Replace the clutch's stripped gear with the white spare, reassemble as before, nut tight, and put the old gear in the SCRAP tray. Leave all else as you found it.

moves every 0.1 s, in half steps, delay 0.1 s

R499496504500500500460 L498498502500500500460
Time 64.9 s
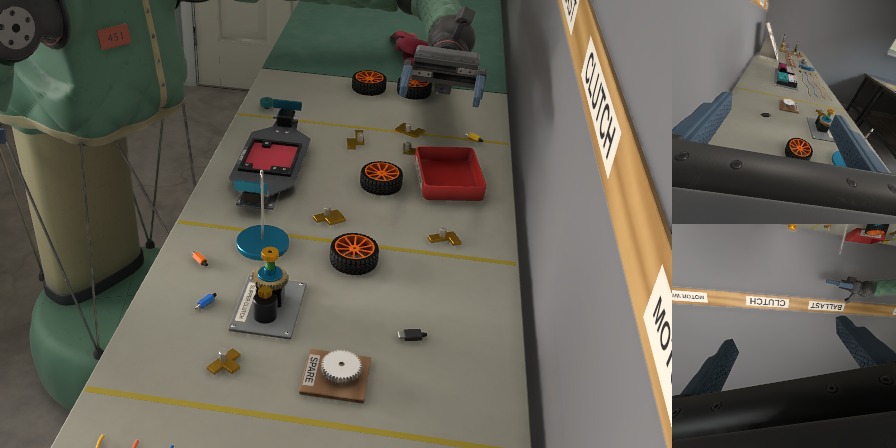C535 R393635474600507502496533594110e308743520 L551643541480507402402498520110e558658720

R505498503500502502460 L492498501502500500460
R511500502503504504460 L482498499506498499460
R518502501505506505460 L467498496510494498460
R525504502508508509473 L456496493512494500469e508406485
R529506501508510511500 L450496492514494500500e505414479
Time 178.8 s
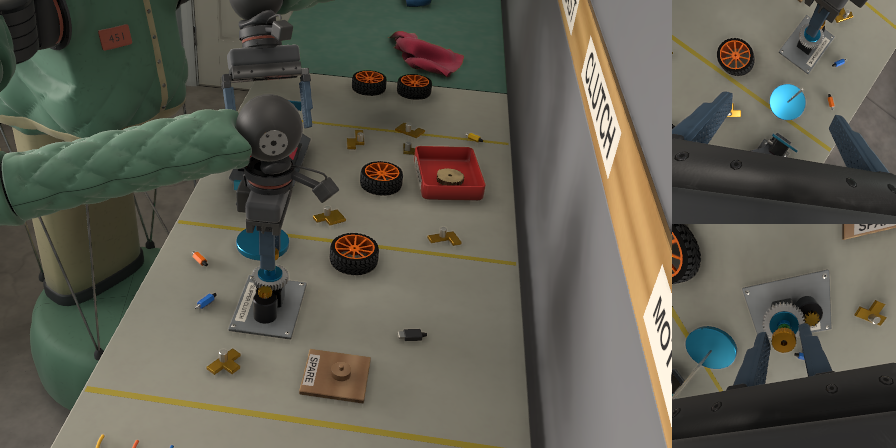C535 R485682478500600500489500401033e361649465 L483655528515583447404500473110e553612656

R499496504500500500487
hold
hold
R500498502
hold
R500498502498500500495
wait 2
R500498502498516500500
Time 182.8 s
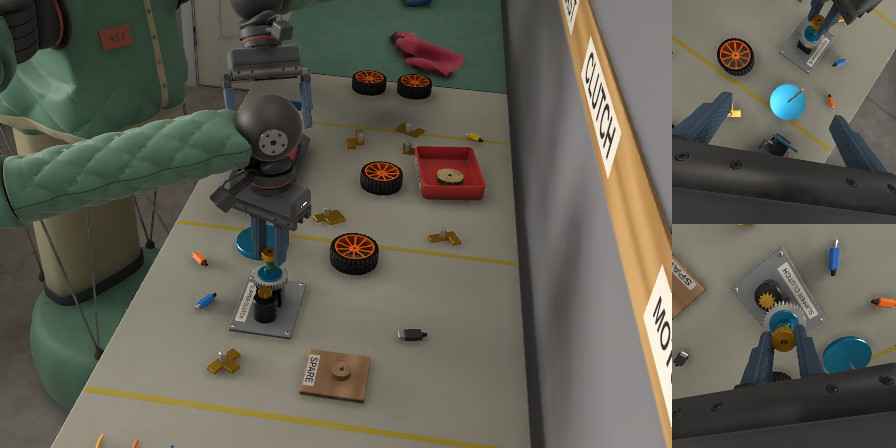C535 R485682478500600500416500554024e362651465 L483655528515583447404500473110e553612656

R498496502500544500500
R498496502500538500500
R498496502500528500500
R498496502500518500500
hold
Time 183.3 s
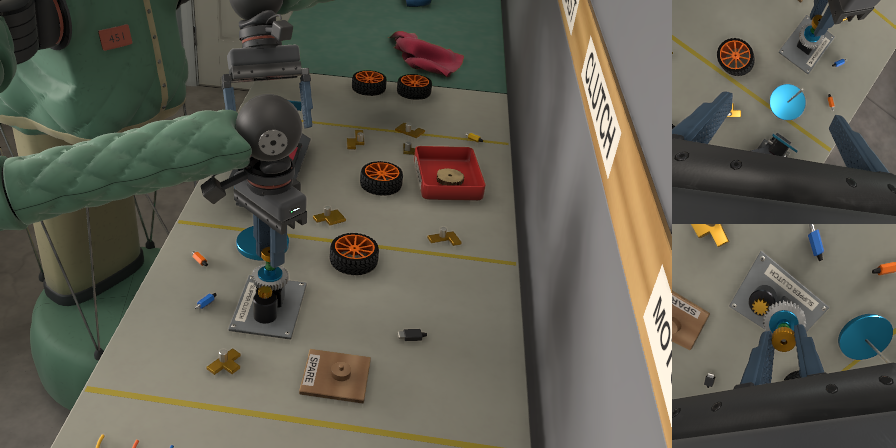C535 R485682478500600500435500576024e362652466 L483655528515583447404500473110e553612656

hold
R498496502500500500500
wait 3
R498496502500500500521
hold
hold
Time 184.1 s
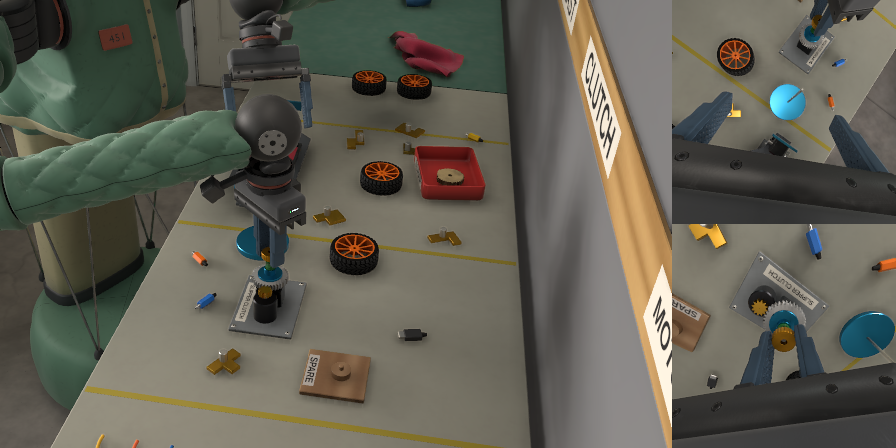C535 R485682478500600500436500577037e362652466 L483655528515583447404500473110e553612656

hold
R501496504
R501492504
R501486504498502500500
R499474504
R494464503498502498500
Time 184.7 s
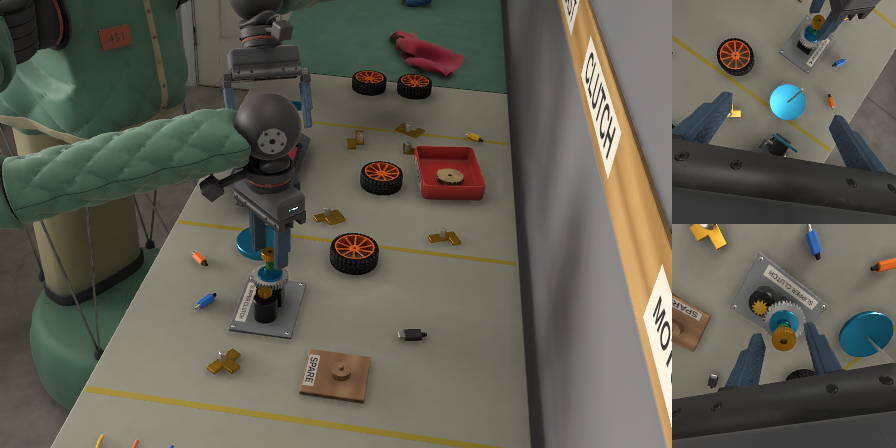C535 R485681478500600500436500577045e362651466 L483655528515583447404500473110e553612656

R485454505495500493500
R474450504490500488540
R463448506485500482540
R452452506480500479540
R446454507478500477540
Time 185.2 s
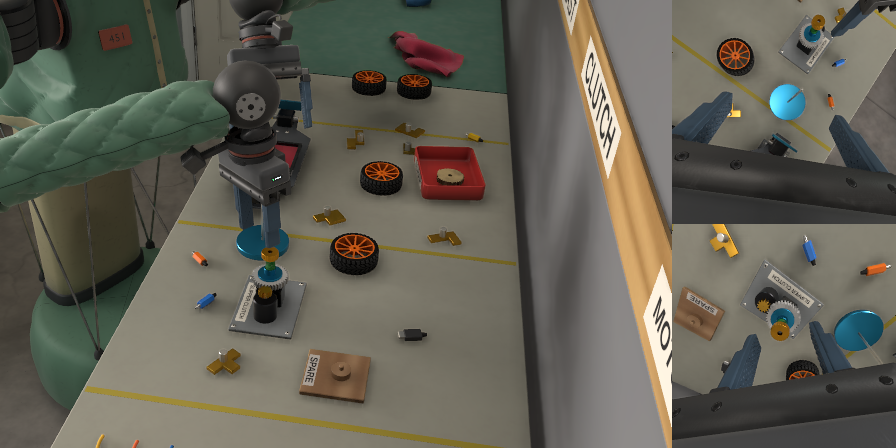C535 R479669479510599491438514577077e351647465 L483655528515583447404500473110e553612656

R446456507478500475525
R453462508480500477500
R459468507483500483500
R470476505488500488500
R480484503492500491500
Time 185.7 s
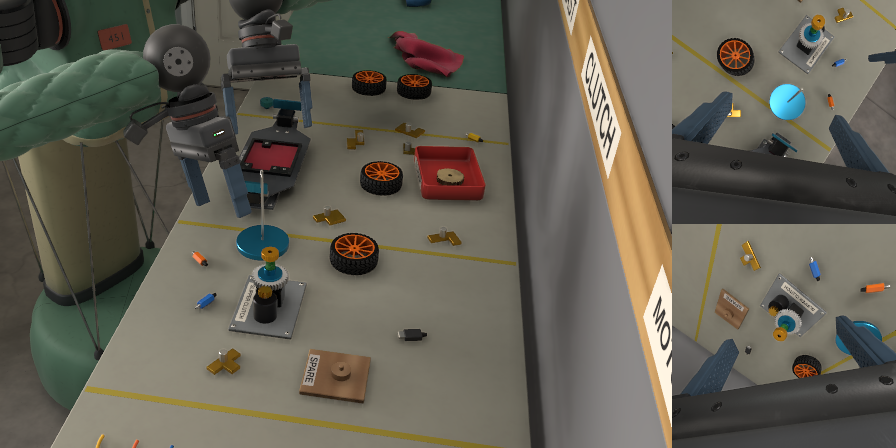C535 R466660480529592474443539572110e333645466 L483655528515583447404500473110e553612656

R492492503
hold
R501496504
hold
hold
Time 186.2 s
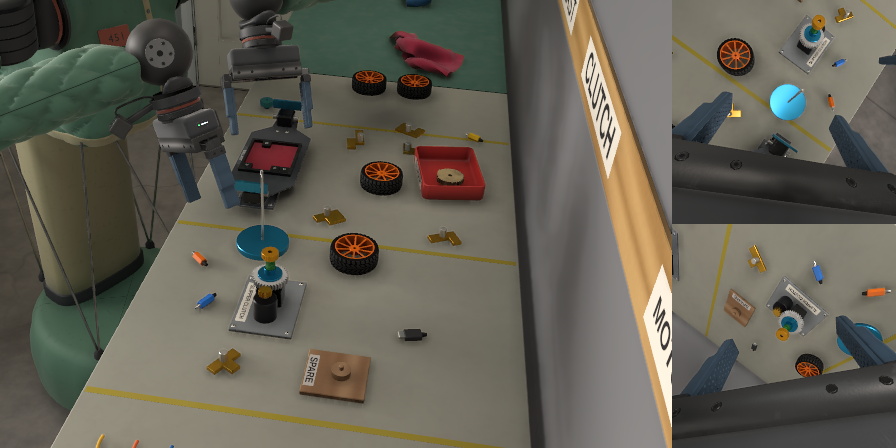C535 R465659480532591472444542571110e331645466 L483655528515583447404500473110e553612656

hold
hold
hold
hold
hold
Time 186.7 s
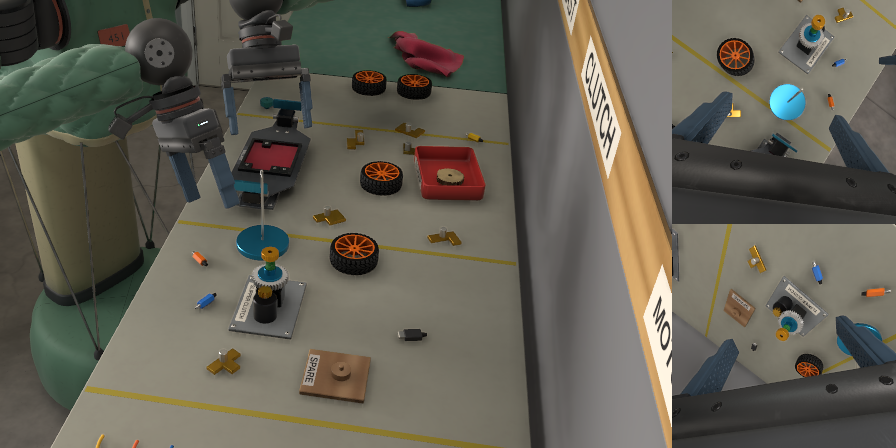C535 R465659480532591472444542571110e331645466 L483655528515583447404500473110e553612656

hold
hold
hold
hold
hold
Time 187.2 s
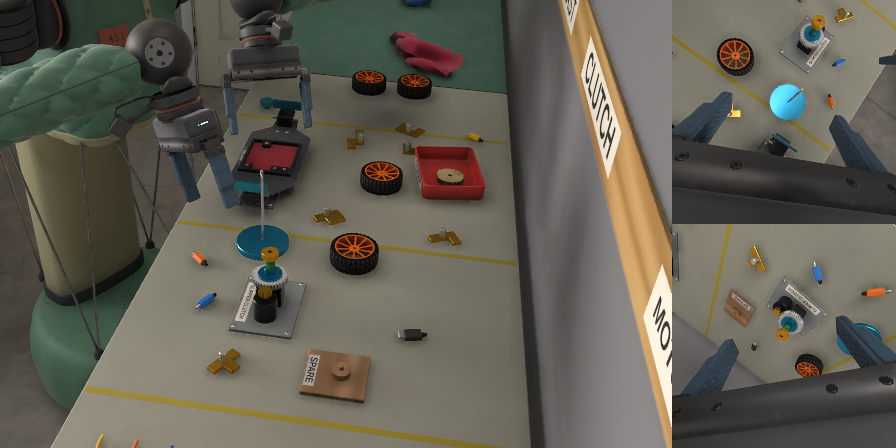C535 R465659480531591472444542571110e331645466 L483655528515583447404500473110e553612656

done
